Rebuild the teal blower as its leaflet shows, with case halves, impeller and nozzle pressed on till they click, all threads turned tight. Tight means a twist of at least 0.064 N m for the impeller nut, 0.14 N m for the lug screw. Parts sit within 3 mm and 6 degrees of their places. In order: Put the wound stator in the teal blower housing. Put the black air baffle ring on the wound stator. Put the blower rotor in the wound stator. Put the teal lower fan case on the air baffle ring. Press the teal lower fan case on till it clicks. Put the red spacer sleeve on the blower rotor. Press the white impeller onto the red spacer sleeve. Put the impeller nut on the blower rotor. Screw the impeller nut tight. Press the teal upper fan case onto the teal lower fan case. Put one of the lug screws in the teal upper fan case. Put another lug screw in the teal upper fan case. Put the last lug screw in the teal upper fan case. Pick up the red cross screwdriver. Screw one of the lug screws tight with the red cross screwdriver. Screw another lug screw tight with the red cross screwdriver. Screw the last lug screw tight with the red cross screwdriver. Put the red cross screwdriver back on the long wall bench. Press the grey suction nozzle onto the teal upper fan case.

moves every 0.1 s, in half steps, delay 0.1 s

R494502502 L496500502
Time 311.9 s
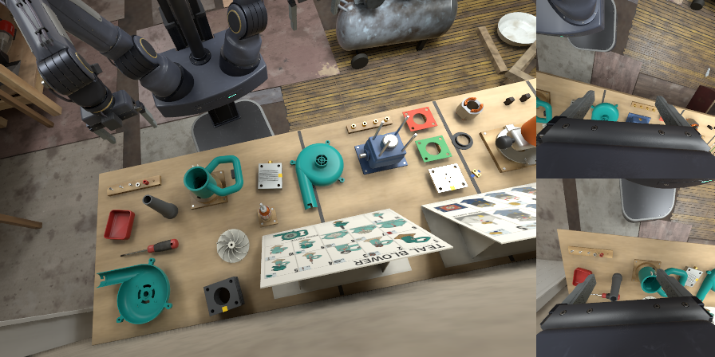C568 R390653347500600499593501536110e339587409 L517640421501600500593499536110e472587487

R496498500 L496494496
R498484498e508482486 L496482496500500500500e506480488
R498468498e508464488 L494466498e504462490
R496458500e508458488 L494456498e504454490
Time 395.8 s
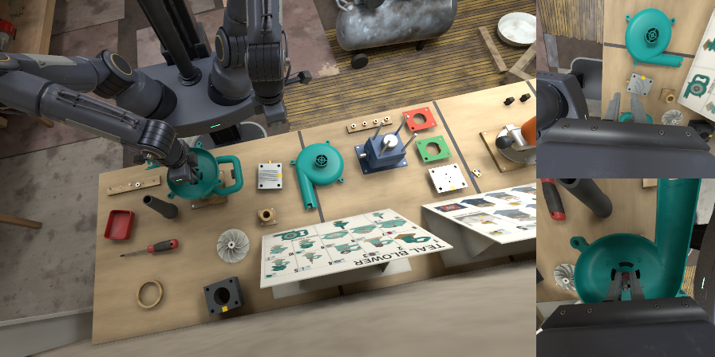C568 R422686326500600500482500598013e355590337 L486664353499600500522500402019e486573419

R500504496
hold
hold
hold
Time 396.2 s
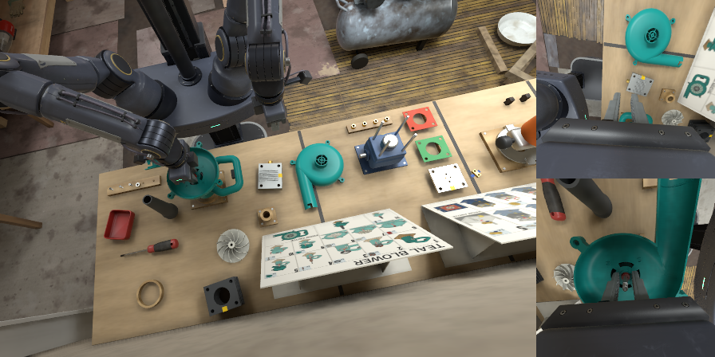C568 R422686326500600499482500598022e355590337 L486664353499600500522500402019e486573419

hold
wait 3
R498482498 L490510480500498500516
R498460498 L478520460
R498448496 L468530442500498500500
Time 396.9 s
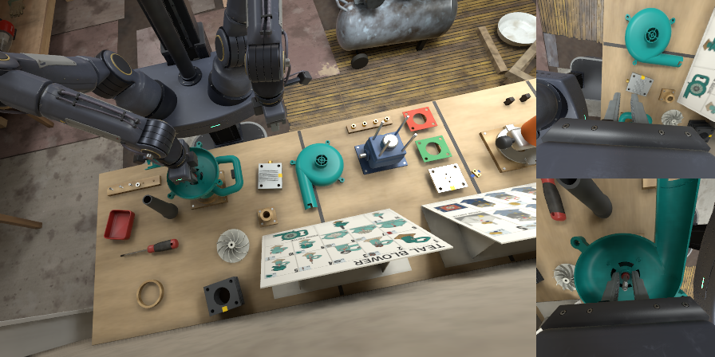C568 R422684326500600499482501598022e354589337 L486665352499600500522500403019e487573417

R492444496 L462536430500498500500
R462452498502502500500 L456540420500496498500
R430466500502504500500 L450542414500496500500
R408480502500504500500 L448544410500496500500
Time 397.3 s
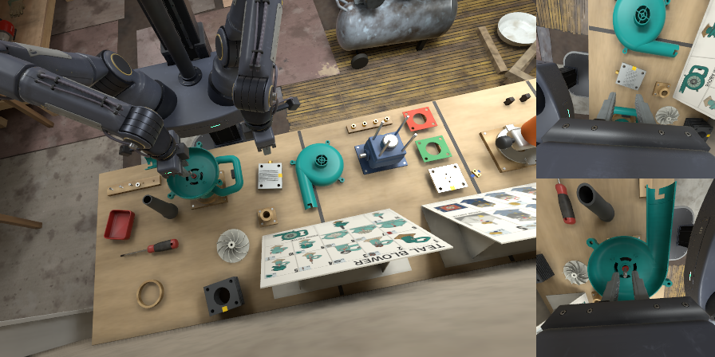C568 R419673326500600500483500599022e349585344 L478672338500600500525500403035e493576399

R398490504500504500500 L450544410500496500500
R394492502500506500500 L450544410498496500500
R394492502502506500500 L450544410498496500500
R396492502502504500500 L450544410500496500500
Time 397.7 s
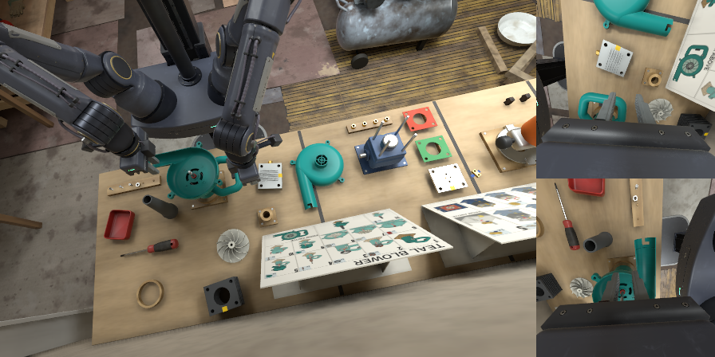C568 R397669327500600499487501599022e335579360 L467681319500600500527500404035e492584375

R394492502502504500500 L450546408500496500500
R394492502500506502500 L450546408498496500500
R396492502500506502500 L452548410498496502500
R408494502502504500500 L456552412498496502500
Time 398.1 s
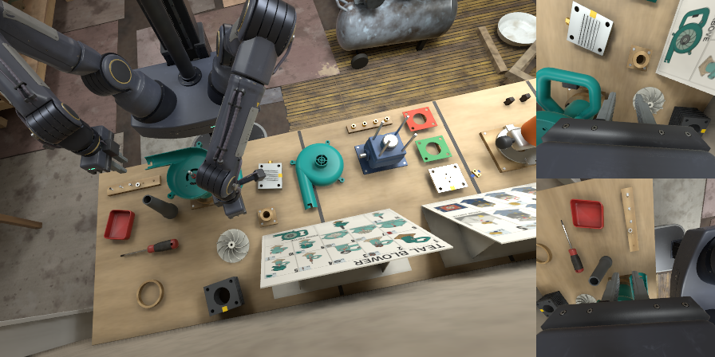C568 R374666328500600499491501600022e330574379 L456691300500600501530500405035e485595355

R418494500502504500500 L460560414498496500500
R434496498 L470564424
R454498498 L480560438500498500500
R474500498 L488552452
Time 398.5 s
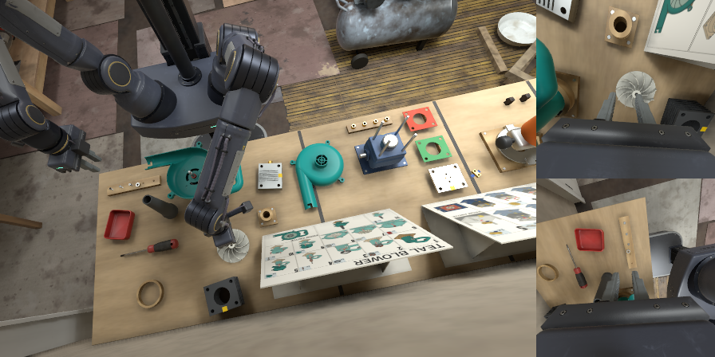C568 R357664329500600500493500600022e332573390 L448703284500600500533500406035e477609341

L494540466498498500500
L498522480498498500500
hold
R500502496500502500500
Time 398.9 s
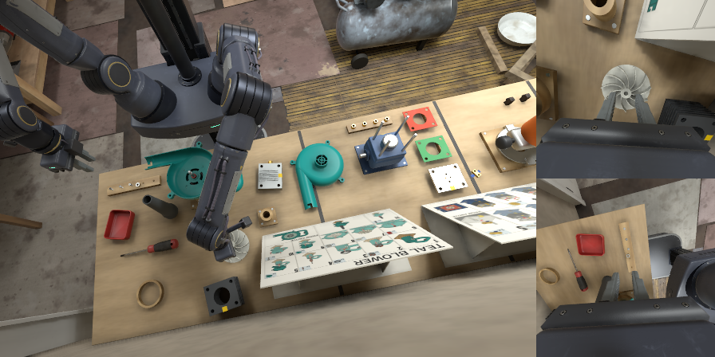C568 R354664329500600500493500600022e332572392 L446711277500600500534500406035e473618336

hold
R498504496500500500500
R498504496
hold
hold
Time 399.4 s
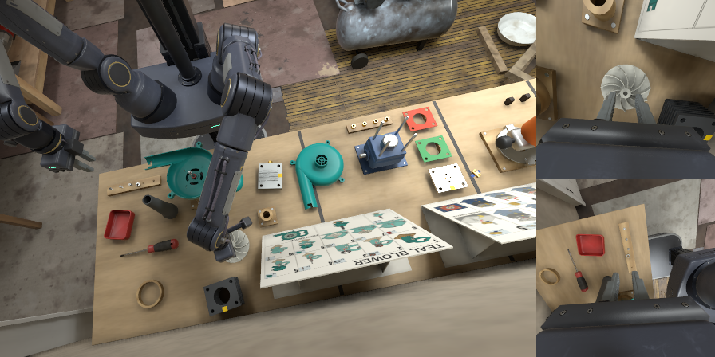C568 R354664329500600500494500600022e332572391 L446711277500600500534500406035e473618336

hold
L498518494
L498532496
L500536496
L500528496
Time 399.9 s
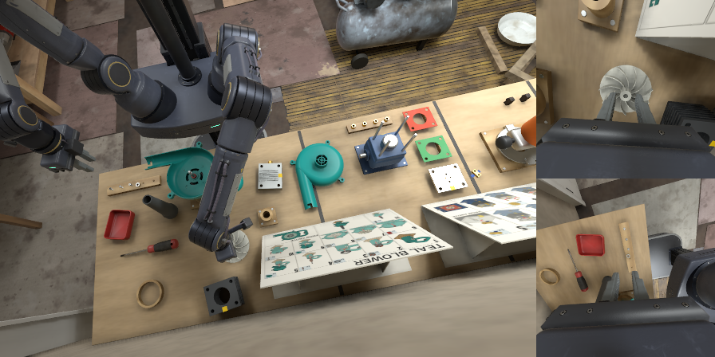C568 R354664329500600500494500600022e332573391 L446715277500600500534500406035e473620335

L498518494
hold
hold
L500502496500500500466
hold
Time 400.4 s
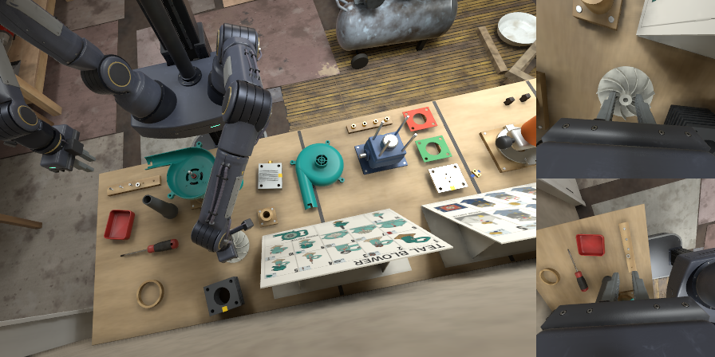C568 R354664329500600500494500600022e332572391 L446718277500600500534500406035e473622334

hold
L498504494
hold
hold
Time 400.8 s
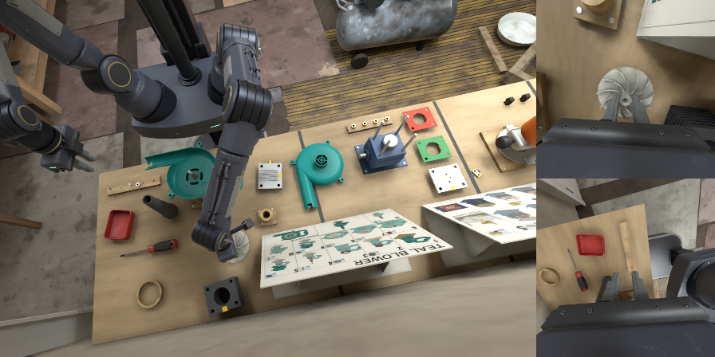C568 R354664329500600500494500600022e332572391 L447718277500600500534500406021e473621334

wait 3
L498484494
L498462496
L498440496
L496424498
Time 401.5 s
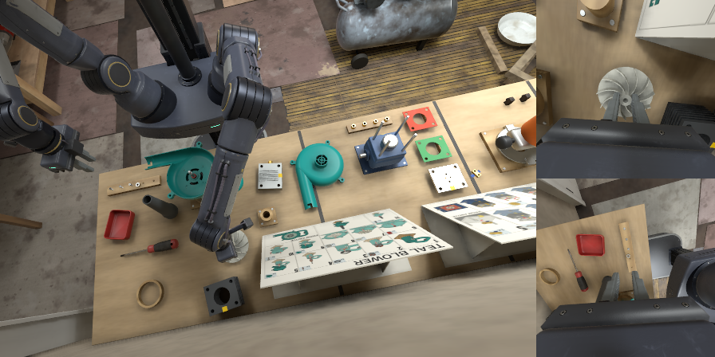C568 R354664329500600500494500600022e332572391 L446713277500600500534500406021e473619335

L494412502
L490404510
L488404518e524424554
L484404524
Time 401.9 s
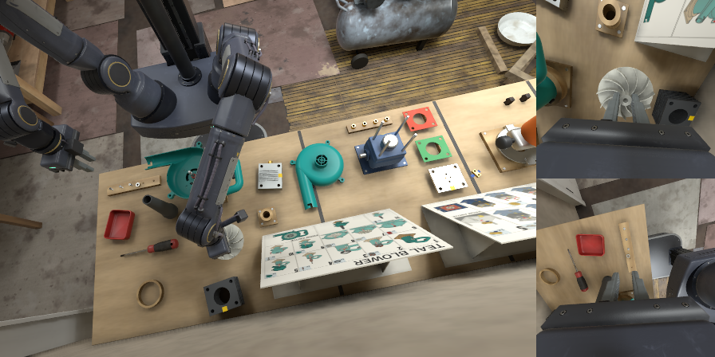C568 R354664329500600500494500600022e332572391 L446694279500600499534500406021e474609341

L478414536
L470422550
R498502496 L464432562
L460442572
